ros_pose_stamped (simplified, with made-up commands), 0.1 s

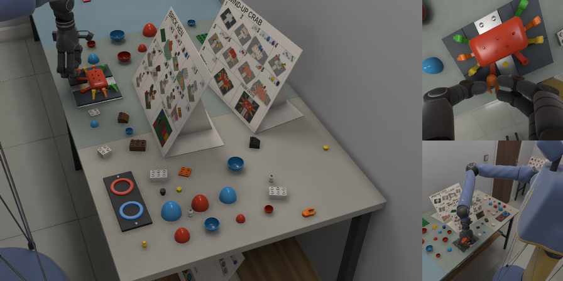R 552 115 847, -1 -1 -100, -81 -59 2, 16, tips 0 -21 159, 15 16 160, -15 18 160. Base. Camera -355 -1361 1999, 55 51 -66, 68 -73 1
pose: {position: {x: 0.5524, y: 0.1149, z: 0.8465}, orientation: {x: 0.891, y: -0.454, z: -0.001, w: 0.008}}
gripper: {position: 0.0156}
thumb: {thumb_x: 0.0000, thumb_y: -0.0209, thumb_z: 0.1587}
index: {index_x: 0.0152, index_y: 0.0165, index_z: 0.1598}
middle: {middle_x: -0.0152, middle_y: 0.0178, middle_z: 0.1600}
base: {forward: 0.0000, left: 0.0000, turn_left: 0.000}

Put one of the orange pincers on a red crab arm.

pose: {position: {x: 0.5506, y: 0.1150, z: 0.8386}, orientation: {x: 0.888, y: -0.460, z: -0.008, w: 0.005}}
gripper: {position: 0.0010}
thumb: {thumb_x: 0.0000, thumb_y: -0.0188, thumb_z: 0.1578}
index: {index_x: 0.0152, index_y: 0.0150, index_z: 0.1592}
middle: {middle_x: -0.0152, middle_y: 0.0149, middle_z: 0.1581}
base: {forward: 0.0001, left: -0.0001, turn_left: 0.000}
